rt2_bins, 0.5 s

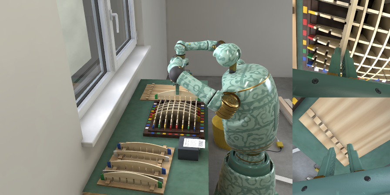R 589 -347 181, 0 0 -100, 98 -18 0, 25. L 511 -65 160, -1 0 -100, -26 97 1, 5. Base. Camera -97 1543 1001, 42 -79 -45, -90 -44 -6

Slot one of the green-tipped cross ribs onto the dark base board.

0 128 128 128 128 128 128 197 127 128 107 128 128 128 255 128 128 128
